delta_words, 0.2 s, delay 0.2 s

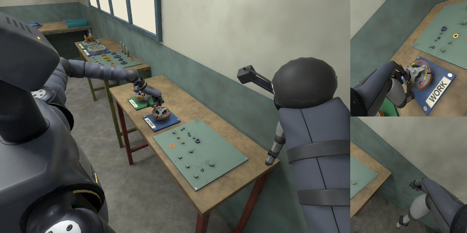R 247 316 303, 0 100 0, 83 0 56, 96, tips 15 -12 123, 21 106 124, 4 106 125, -13 107 122, -28 104 102. L -114 602 901, 0 100 0, -98 0 -21, 5, tips 18 -32 107, 18 -60 108, 6 -44 67, -10 -41 60, -21 -40 55. Base. Camera 672, 0 60 80, 100 0 0

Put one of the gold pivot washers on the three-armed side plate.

R right 0 L left 1 down 7 close 3t500499499i501503499m500501499r500500500l500500500 B500500500
